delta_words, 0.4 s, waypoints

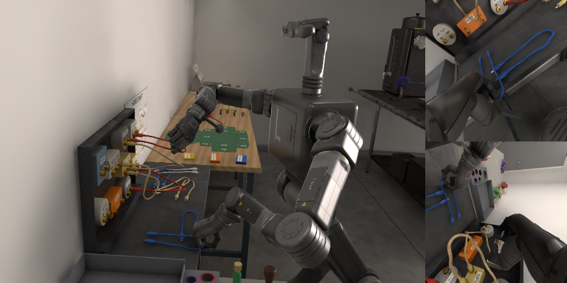R -125 418 1227, -71 69 -10, 14 0 -99, 10, tips 18 29 106, 18 65 108, 6 43 74, -10 41 66, -21 39 59. L 7 695 1079, 2 100 8, 99 -1 -14, 0, tips 16 -38 107, 19 -53 109, 7 -45 63, -10 -43 55, -22 -42 50. Base. Camera 1513, 1 29 96, 100 -4 0

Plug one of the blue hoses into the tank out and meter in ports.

R left 1 ccw 1 open 1t500499500i500500500m500500500r500500500l500500499 L right 0 tipleft 1 open 8t501509499i498489499m500501508r500503507l501502507 B500500500
